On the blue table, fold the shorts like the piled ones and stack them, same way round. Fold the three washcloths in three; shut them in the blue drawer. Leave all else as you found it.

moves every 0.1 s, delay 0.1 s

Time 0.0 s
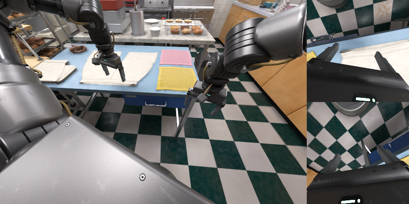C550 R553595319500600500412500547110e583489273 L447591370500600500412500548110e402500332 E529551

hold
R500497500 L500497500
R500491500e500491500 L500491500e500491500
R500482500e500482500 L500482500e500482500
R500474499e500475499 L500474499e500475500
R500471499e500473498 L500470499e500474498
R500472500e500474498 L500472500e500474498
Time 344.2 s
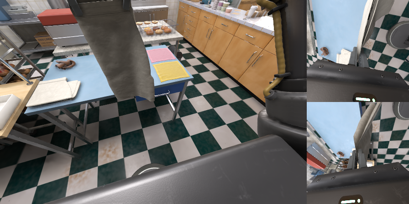C552 R476515371465592517529528408006e536479309 L439517360497596529529529409007e438476278 E486552

R500480489 L499481489499500500500
L498489493
hold
R501500501
hold
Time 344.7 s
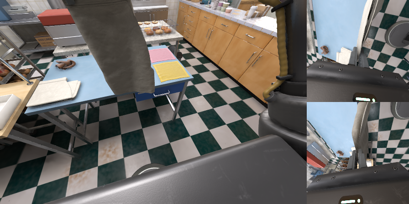C552 R476511369465592517529528408006e533478305 L439513358497596529529528409007e441474276 E486552

hold
R501500499
hold
hold
hold
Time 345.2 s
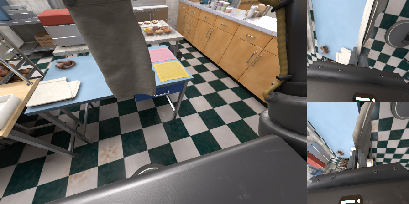C552 R476511369465592517529528408006e533478305 L439513358497596528529528409007e441474276 E486552

hold
hold
hold
hold
hold
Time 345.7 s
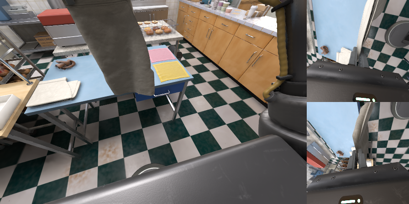C552 R476511369465592517529528408006e533478305 L439513358497596528529528409007e441474276 E486552

hold
hold
hold
hold
hold
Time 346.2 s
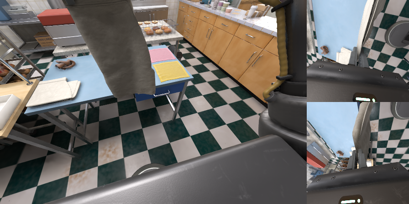C552 R476511369465592517529528408006e533478305 L439513358497596528529528409007e441474276 E486552

hold
hold
hold
hold
hold
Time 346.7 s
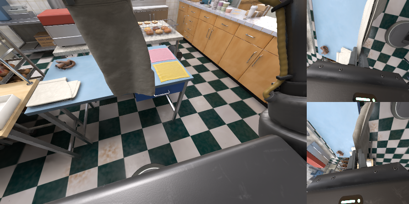C552 R476511369465592517529528408006e533478305 L439513358497596528529528409007e441474276 E486552

hold
hold
hold
hold
hold
